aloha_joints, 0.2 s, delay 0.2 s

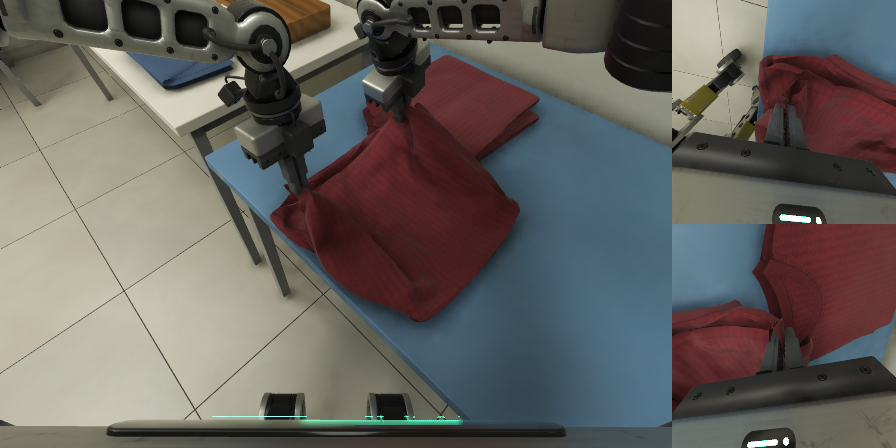R joints 95 8 -115 56 -93 76 6, 607 -124 903, 23 -29 -93, 65 -66 37, 5. L joints 102 23 -116 92 -69 66 104, 432 60 899, -13 -13 -98, 69 -72 0, 4. Torso joints 402. Base. Head 0 56. Camera 111 0 1262, 56 0 -83, 0 -100 0
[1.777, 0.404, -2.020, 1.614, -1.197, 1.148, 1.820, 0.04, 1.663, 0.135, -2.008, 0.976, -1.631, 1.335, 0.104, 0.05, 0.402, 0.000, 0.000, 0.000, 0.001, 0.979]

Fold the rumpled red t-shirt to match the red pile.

[1.794, 0.405, -2.016, 1.627, -1.194, 1.158, 1.832, 0.00, 1.691, 0.136, -2.031, 0.991, -1.605, 1.335, 0.108, 0.04, 0.402, 0.000, 0.000, 0.000, 0.001, 0.978]
